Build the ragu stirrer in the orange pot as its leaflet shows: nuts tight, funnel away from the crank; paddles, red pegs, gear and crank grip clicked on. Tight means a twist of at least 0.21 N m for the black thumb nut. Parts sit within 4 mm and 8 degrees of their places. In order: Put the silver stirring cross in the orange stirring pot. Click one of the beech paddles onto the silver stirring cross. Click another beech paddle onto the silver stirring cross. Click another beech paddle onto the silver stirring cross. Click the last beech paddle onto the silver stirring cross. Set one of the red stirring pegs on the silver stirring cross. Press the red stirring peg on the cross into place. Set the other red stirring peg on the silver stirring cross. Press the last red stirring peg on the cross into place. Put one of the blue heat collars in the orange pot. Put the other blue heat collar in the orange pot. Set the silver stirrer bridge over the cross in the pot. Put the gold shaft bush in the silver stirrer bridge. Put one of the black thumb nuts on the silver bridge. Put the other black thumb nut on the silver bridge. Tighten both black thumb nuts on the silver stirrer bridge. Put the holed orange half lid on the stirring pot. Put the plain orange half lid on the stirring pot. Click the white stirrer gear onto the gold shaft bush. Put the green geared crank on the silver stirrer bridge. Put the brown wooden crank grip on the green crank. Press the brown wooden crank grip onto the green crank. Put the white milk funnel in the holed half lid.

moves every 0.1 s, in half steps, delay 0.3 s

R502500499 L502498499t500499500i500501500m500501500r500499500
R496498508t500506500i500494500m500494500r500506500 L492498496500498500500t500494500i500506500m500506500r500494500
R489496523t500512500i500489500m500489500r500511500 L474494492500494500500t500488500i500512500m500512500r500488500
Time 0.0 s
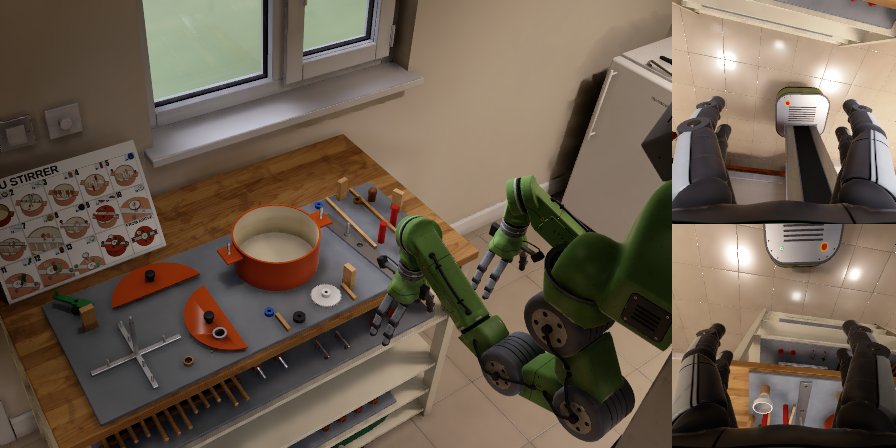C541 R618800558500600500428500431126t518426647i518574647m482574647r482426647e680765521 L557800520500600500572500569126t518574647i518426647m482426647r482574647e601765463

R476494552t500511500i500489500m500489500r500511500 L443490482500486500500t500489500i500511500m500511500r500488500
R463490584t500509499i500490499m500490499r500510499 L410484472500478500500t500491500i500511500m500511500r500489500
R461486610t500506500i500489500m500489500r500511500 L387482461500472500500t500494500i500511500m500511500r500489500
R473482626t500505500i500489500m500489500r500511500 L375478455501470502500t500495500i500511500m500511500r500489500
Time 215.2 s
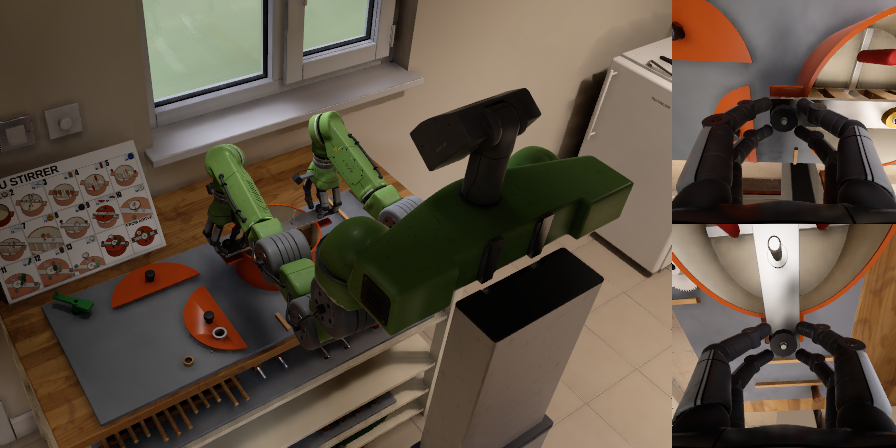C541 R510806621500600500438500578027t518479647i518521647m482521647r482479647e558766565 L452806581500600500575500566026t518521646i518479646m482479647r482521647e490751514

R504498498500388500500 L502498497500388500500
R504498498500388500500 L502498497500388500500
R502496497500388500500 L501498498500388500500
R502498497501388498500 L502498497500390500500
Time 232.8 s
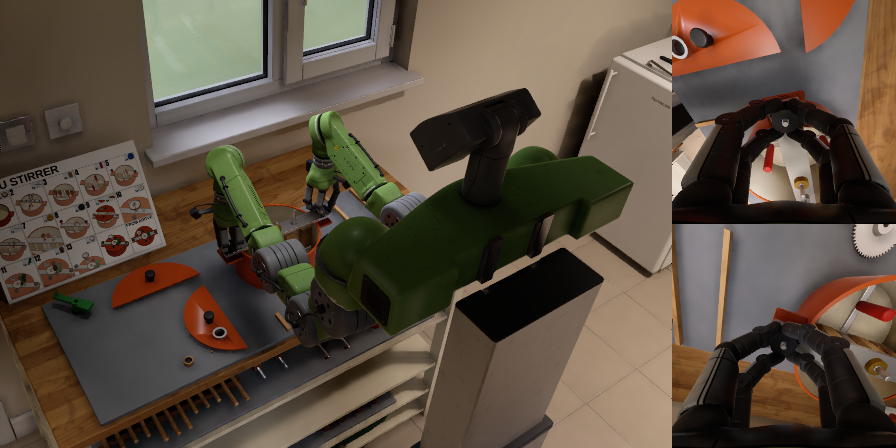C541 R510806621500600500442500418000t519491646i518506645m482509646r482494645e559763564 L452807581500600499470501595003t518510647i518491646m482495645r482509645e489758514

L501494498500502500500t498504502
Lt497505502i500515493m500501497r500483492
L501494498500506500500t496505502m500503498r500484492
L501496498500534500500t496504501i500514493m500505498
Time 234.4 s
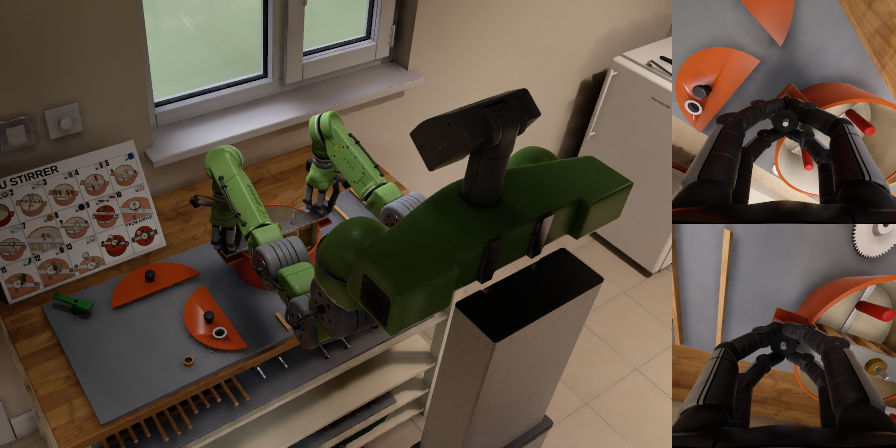C541 R510806621500600500442500418000t519491646i518506645m482509646r482493645e559763564 L452807581501600500522500598001t519510646i518493645m482496645r482509645e489756514

L501496498t496503502i500517492
Lt495505502m500499499
Rt499500500i500504501m500501500 Lt498504501i500513494m500499500r500487494
Rt499496500i500507501m500504500r500494501 Lt499501500i500504498m500500499r500496498
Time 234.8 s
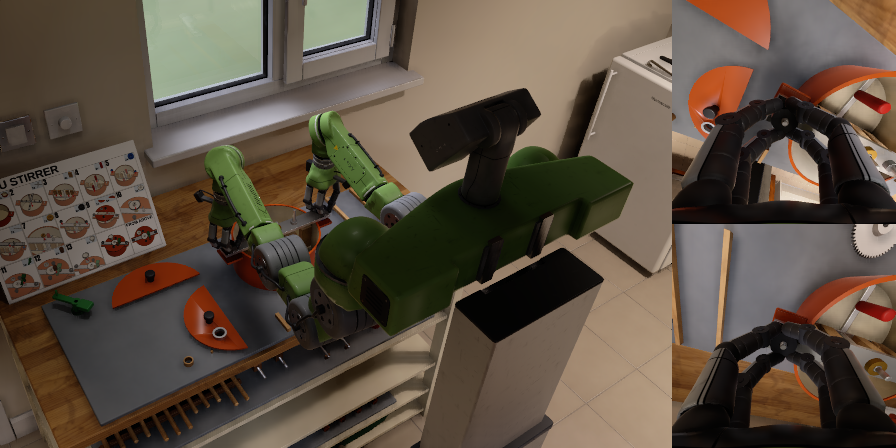C541 R510806621500600500442500418000t519491646i518506645m482509646r482493645e559763564 L452807581500600500547500588001t520508647i518491645m482496644r482509645e489755514

Rt499491501i500513502m500509501r500488502 L502496497500504500500t501500500i500499500m500499500r500501500
Rt500488501i500517502m500513501r500484502 Lt500501500i500499500r500501500
Rt500490500i500517502m500511500r500483502 L501496498t500503500i500499500m500498500r500502500
Rt500495500i500513501r500487501 Lt499504500i500498500m500497500r500502500
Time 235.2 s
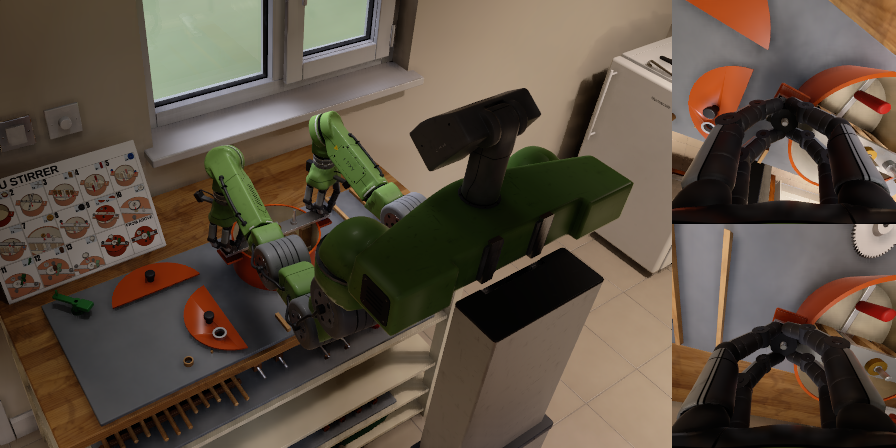C541 R510806621500600500442500418000t519490646i518506645m482510646r482493645e559763564 L452807581500600500547500588001t519508647i518491645m482495643r482509645e489755514

R501498498i500504500m500503500r500496500 Lt499510500i500494500m500492501r500507500
Rm500501500 Lt498517500i500487500m500481502r500514501
Ri500498500 Lt498518500i500485500m500477503r500512501
Rr500501500 Lt499508500i500490500m500478502r500507501
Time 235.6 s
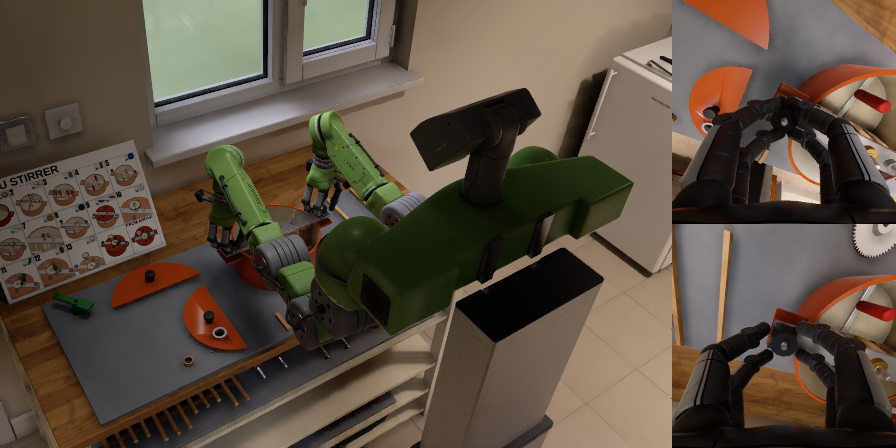C541 R510806621500600500442500419030t518477647i518523647m482522646r482477647e559763564 L452806581500600500548500588004t521509646i518488646m482495643r482511645e490755514

Ri500499500 Lt499500500i500498501m500493501r500501501
Lt500496501i500502501m500502501
Lt500497500m500506500
Li500502500m500505500
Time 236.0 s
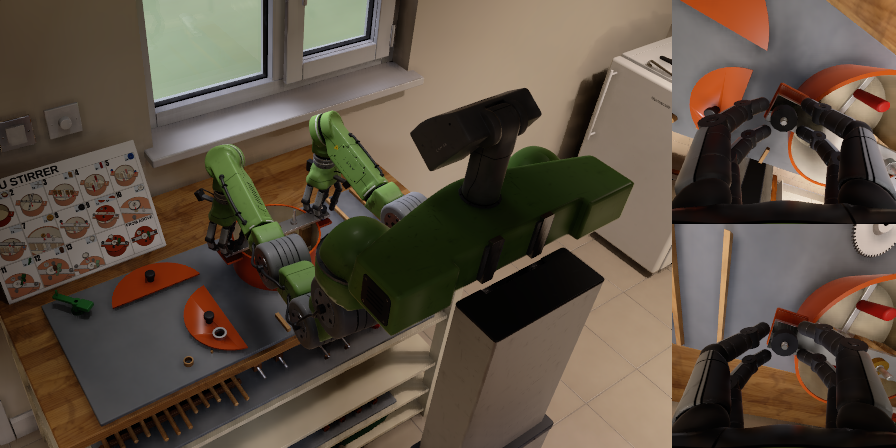C541 R510806621500600500442500419030t518477647i518523647m482523647r482476647e559763564 L452806581500600500549500587036t519527646i518474646m482474646r482524646e489754514

hold
L502496497
L502484497
L501468496500498500500
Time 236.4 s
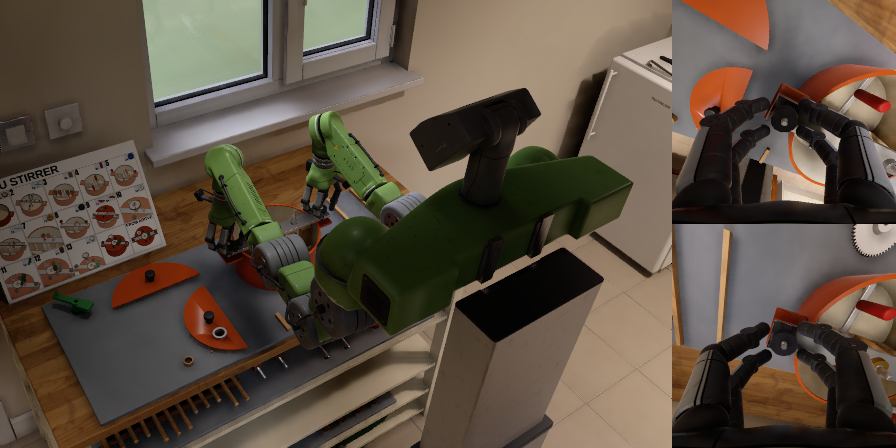C541 R510806621500600500442500419030t518477647i518523647m482523647r482477647e559763564 L452806581500600500549500587031t518523647i518476647m482476646r482523647e489755514

L494454491500488500500
R502494497 L486448481500474500500
R502482497 L472460466500450500500
R501464496 L460478453500428500500
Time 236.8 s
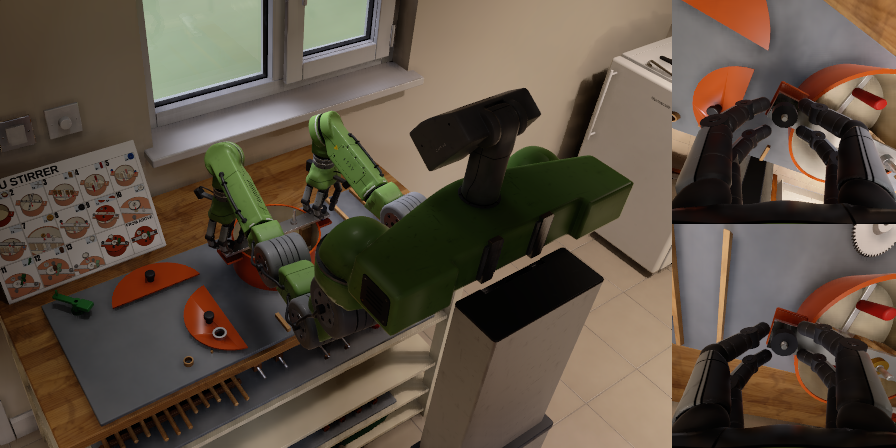C541 R510806621500600500442500419030t518477647i518523647m482523647r482477647e559763564 L452803581500600500548500588030t518523646i518477647m482477646r482523647e489753514

R492440487500492500500 L451490444498416499500
R479426474500482500500 L448492442498412499500
R458438452500466500500 L449492440500412500500
R438460431500448500500e481480489 L450492442500412500500e475500476
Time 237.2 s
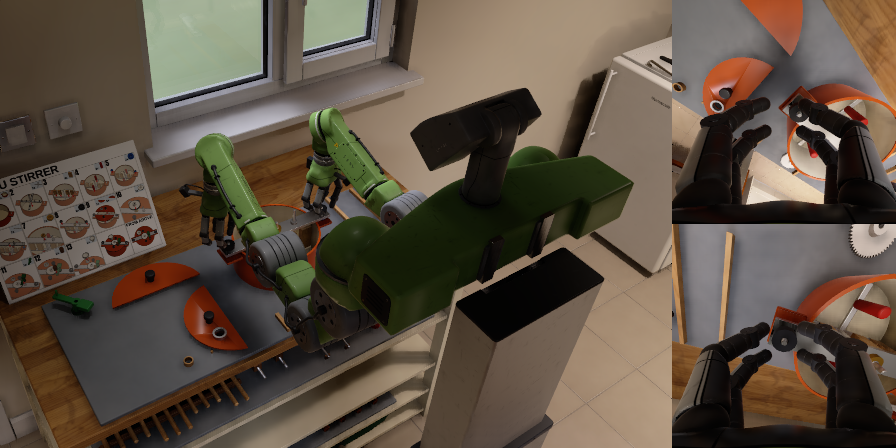C541 R510802621500600500442500419030t518477647i518523647m482523647r482477647e558761564 L446795575500600501514499599030t518523646i518477647m482477646r482523647e487751511

R422480415501434498500 L449494443498410499500e475492476
R411492407501428498500e471492478 L449492443497410501500e476490479
R409508403500426500500 L449492443497412501500e477490477
R410518404500426500500 L449494443500412500500e474490477
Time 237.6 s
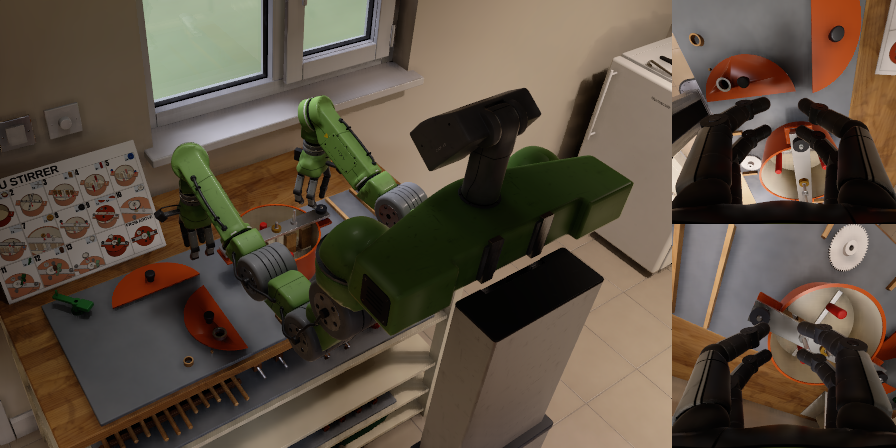C541 R501790612499600500464500407030t518477647i518523647m482523647r482477647e553754561 L435793562500600501450499586030t518523646i518477647m482477646r482523647e482753504

R421520414499434502500 L451492447500416500500e475492480
R433520425499444502500e477500484 L458492452499422502500e477492484
R454514447501460503500 L472492464499442502500e484490489
R474506470501476503500 L486494478500464500500
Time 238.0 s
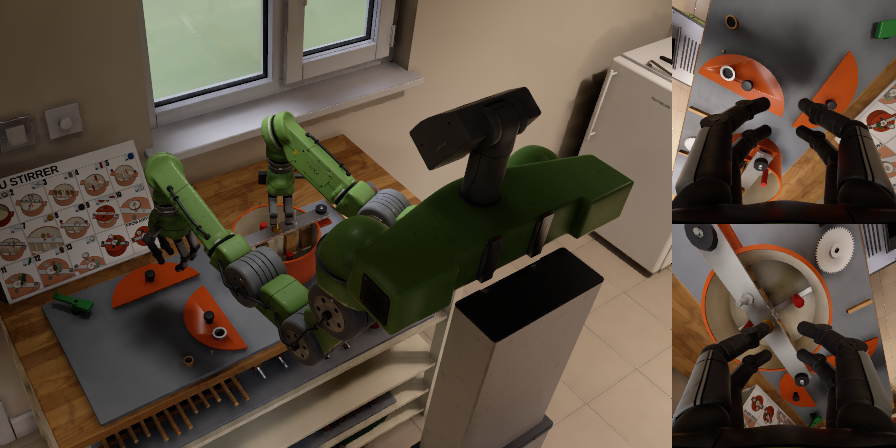C541 R481792592501600500518500402030t518477647i518523647m482523647r482477647e543753551 L423792550500600501407500536030t518523646i518477647m482477646r482523647e477751499

R492502487499488502500 L497496491500484500500
Re506458495
hold
Re509462497
